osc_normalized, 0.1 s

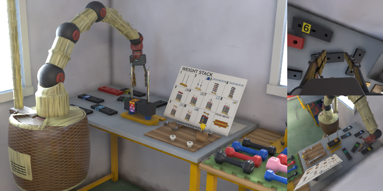R 744 24 825, 3 -9 -100, 30 -95 10, 67. Base. Camera -1257 -1561 1562, 75 58 -30, 62 -79 1

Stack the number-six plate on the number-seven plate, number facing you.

[0.060, 0.077, -0.018, -0.004, 0.005, 0.200, -0.02, 0.000, 0.000, 0.000]
